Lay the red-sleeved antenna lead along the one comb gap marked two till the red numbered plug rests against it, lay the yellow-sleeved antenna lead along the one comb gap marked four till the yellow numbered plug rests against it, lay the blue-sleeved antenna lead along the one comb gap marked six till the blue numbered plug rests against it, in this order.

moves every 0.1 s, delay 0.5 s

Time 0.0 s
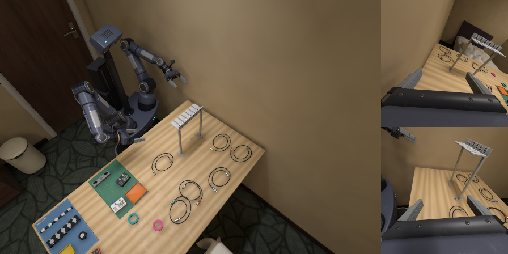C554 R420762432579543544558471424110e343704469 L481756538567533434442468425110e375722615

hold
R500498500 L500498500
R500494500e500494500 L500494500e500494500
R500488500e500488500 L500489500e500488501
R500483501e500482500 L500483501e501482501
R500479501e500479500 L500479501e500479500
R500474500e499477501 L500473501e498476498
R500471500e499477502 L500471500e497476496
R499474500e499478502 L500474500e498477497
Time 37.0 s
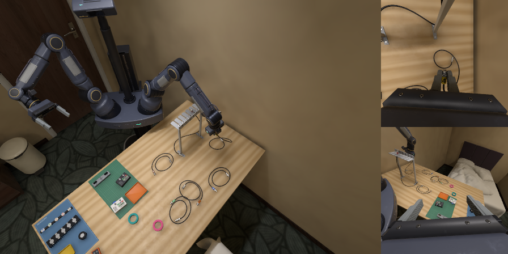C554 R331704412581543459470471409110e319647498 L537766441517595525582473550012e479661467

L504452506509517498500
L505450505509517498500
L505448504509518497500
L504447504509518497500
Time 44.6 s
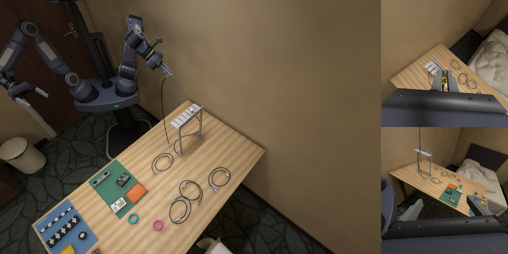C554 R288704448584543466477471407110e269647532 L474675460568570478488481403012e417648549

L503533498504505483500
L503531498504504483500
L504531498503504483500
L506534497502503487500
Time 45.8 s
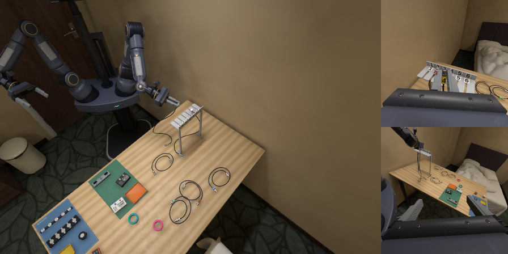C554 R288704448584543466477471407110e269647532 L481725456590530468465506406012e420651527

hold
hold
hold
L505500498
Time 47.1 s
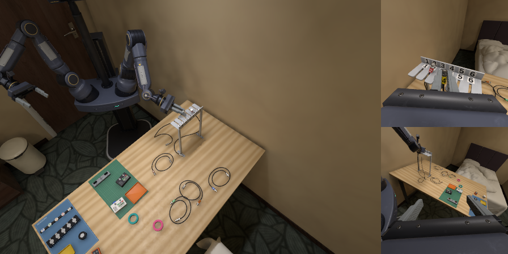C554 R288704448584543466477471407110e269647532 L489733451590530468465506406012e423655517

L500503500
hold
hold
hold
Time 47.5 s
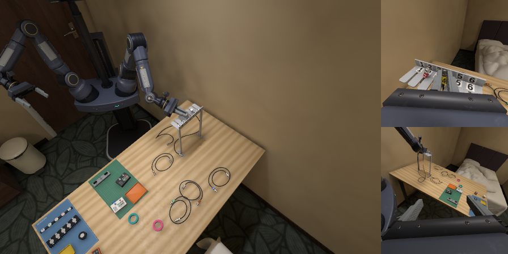C554 R288704448584543466477471407110e269647532 L493734447590531468465506406012e424657513

L500501501500500500528
hold
hold
hold
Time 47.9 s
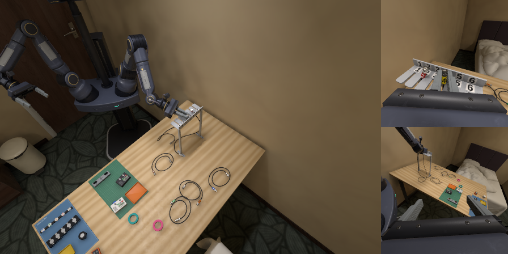C554 R288704448584543466477471407110e269647532 L494735446590530468465506406012e424657512

hold
hold
hold
hold
L490496505
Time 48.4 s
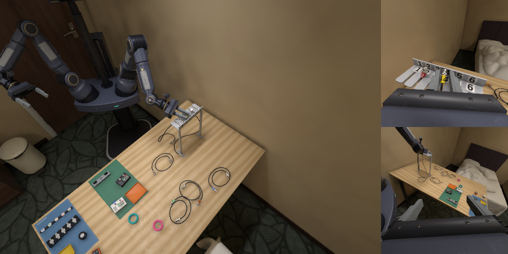C554 R288704448584543466477471407110e269647532 L494736446590530468465506406037e424658512

L479491509
L471482511
L470475512
L473470510
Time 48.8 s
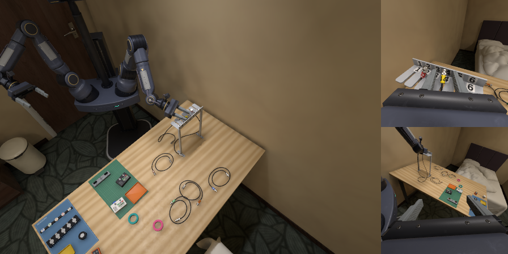C554 R288704448584543466477471407110e269647532 L494735446590530468465506406040e424658512

L478468508
L485473506
L490481505
L494489503
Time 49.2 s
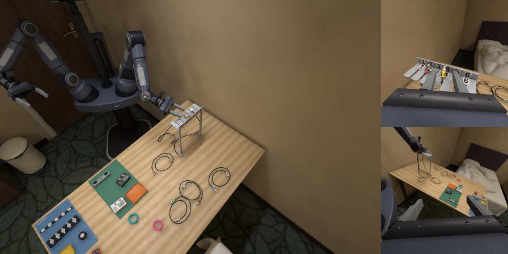C554 R288704448584543466477471407110e269647532 L483729450590530468465506406040e420653520

hold
L500499501
hold
hold
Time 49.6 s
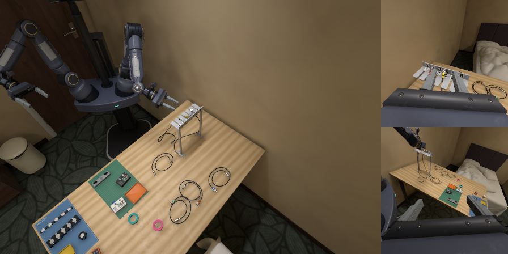C554 R288704448584543466477471407110e269647532 L476718452590530468465506406040e418650530

B504498502
B510494506
B518489511
B525485514
B533481519
B540478523
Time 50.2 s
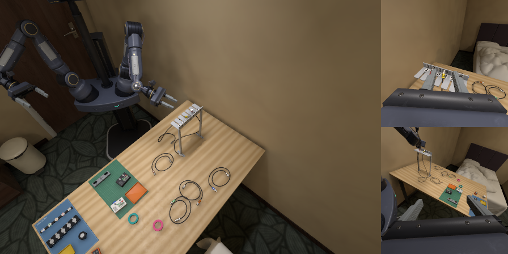C554 R288704448584543466477471407110e269647532 L476717453590530468465506406040e418649531

B545476526
B551473528
B556469531
B558468533
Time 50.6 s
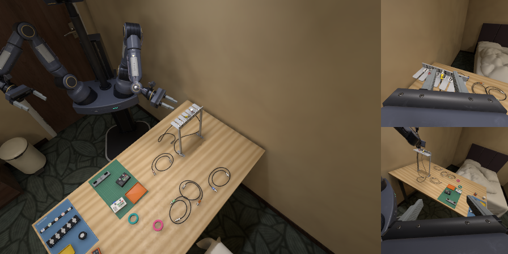C554 R289704438585543468480470407110e266647518 L476717449591530471468506405040e415649523

B563466536
B563466536
B566464537
B565465537
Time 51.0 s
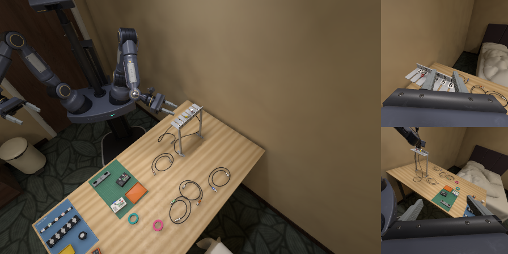C554 R292704412587543475487471405110e263647490 L477717438593530478476506403040e411649507

B563466536
B562467536
B559468534
B554470531
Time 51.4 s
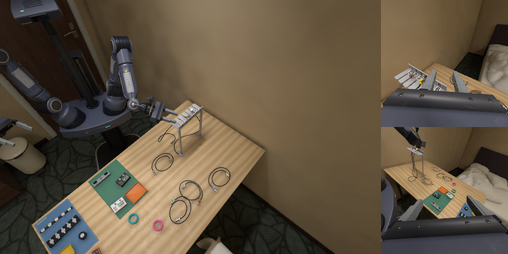C554 R298704380589543484497471404110e262647453 L480717425595530488486506401040e406649486

B550472528
B545475525
B538479521
B532482519
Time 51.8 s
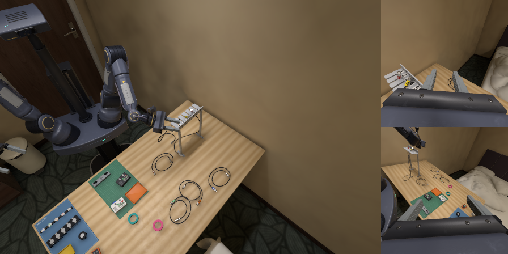C554 R308704348590543494507471405110e264647418 L484717411595530498496506400040e405649465

B524486514
B516491509
B510495505
hold
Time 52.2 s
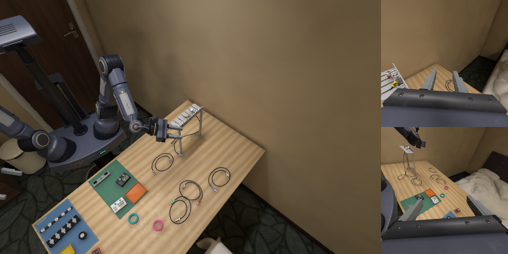C554 R318704324590543501515471406110e268647392 L488717401595530506504506400040e405649450

hold
hold
hold
hold
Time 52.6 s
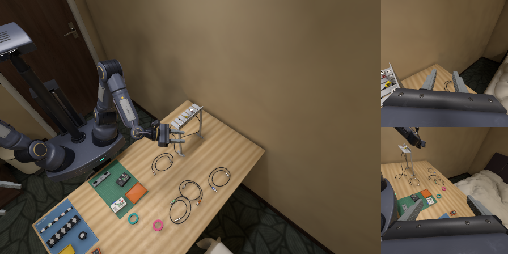C554 R323704313590543504518471406110e270647382 L490717396595530509508506400040e405649444

L504510497500503502487
L509521494501507503500
L516534490502512505500
L520541486502515506500
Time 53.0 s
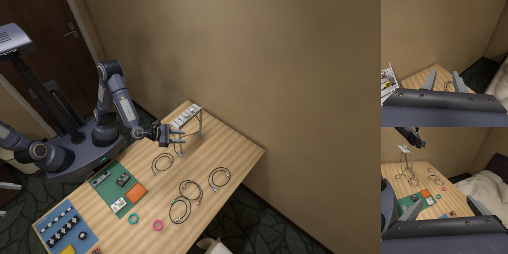C554 R323704313590543504518471406110e270647382 L491717397595530509508506400040e405649443

L525544483502516508500
L527544480502516508500
L529544479503516509500
L531542478503516509500
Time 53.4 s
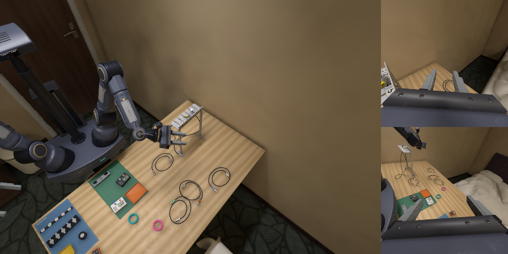C554 R323704313590543504518471406110e270647382 L494723394594533504501507400040e409651440

L533537478503515510500
L534536477504514511500
L532537477505513512500e531531488
L530539478505513512500e530534486
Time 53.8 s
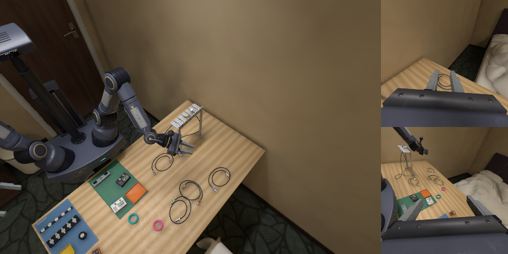C554 R323704313590543504518471406110e270647382 L504741387589543485479509403027e419657431

L527542480505513513500
L523544482505513514500
L517546484505512514500
L513546489505511514500
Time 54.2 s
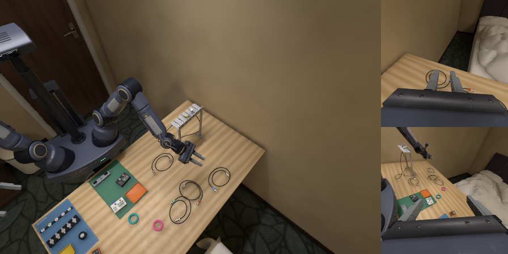C554 R323704313590543504518471406110e270647382 L518758377577557471458510410027e432669425

L509543491505510513500e514549475
L506537493504508510500
L502528494502505506500
L501521498501502503500
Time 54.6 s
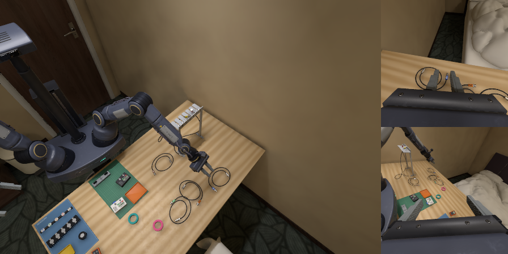C554 R323704313590543504518471406110e270646382 L529776369558573463441507419027e441685414

L500512499
hold
L500498500
hold
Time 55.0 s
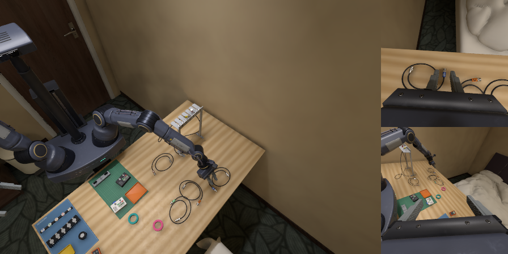C554 R323704313590543504518471406110e270646382 L533794365540583462431500428027e447703407

L500500500
L500507498
L501514496
L502520495
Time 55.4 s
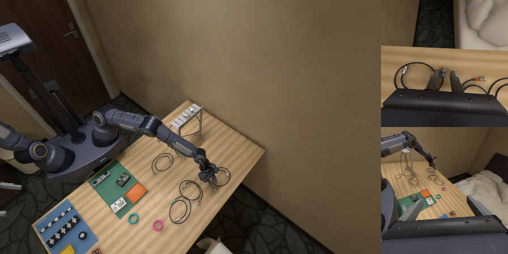C554 R323704313590543504518471406110e270646382 L533798365538584462430500429027e448706407

L503521494500501499500
L503520495
L503517496
L503515497
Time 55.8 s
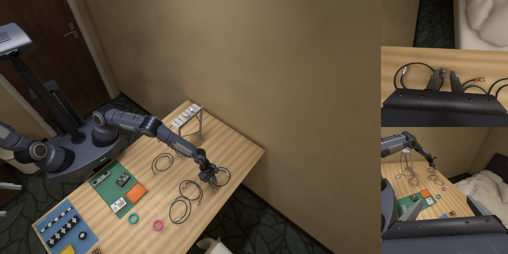C554 R323704313590543504518471406110e270646382 L533800364538584462430500429027e448709406

L502512498500500500473
L501507499
L501502501
L502499503
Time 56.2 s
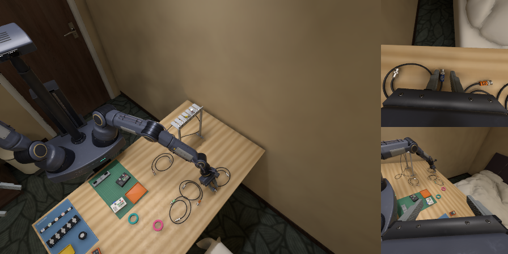C554 R323704313590543504518471406110e270646382 L535809362538584462429500429027e449719405

L502498503
L501498503
hold
hold
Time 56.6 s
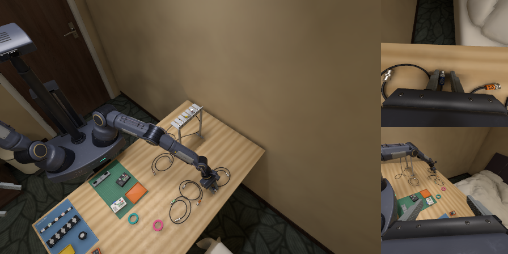C554 R323704313590543504518471406110e270646382 L536814361538584462429500429027e450724405

L499499500
hold
hold
hold
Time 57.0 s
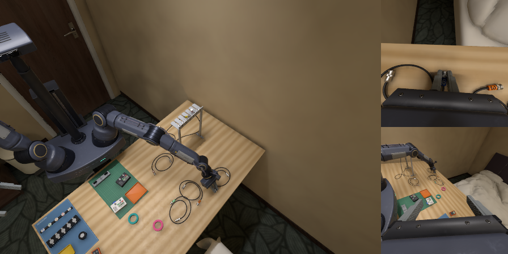C554 R323704313590543504518471406110e270646382 L537814362538584462429500429012e450725405

hold
hold
hold
L499498500
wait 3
L499486501
L499472501
L499456501498500499500
L498450502496501499500
L498443503494501498500
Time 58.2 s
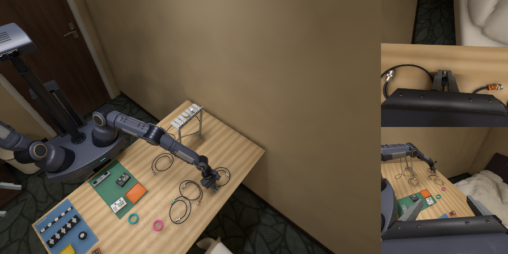C554 R323704313590543504518471406110e270646382 L537814362538584462429500429012e450725405

L498441503492502498500e496456520
L498441503491502498500e496460524
L499441505491502498500
L498440505491502498500
